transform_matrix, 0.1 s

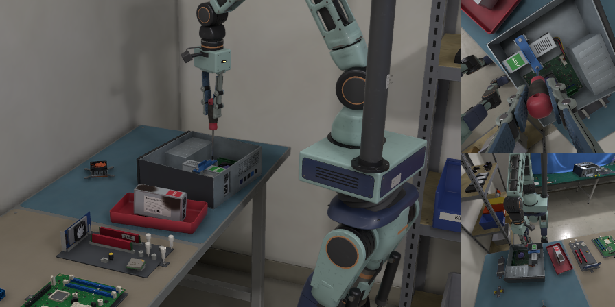R 487 27 258, 1 1 -100, 99 -16 0, 29. Base. Camera -775 1574 945, 56 -73 -38, -79 -61 0
matrix: 0.158 0.987 0.006 0.487 0.987 -0.158 0.007 0.027 0.008 0.005 -1.000 0.258; gripper: 0.029
base: 0.000 0.000 0.000

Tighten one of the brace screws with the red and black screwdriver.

matrix: 0.603 0.798 0.001 0.486 0.798 -0.603 0.000 0.026 0.000 0.001 -1.000 0.254; gripper: 0.019
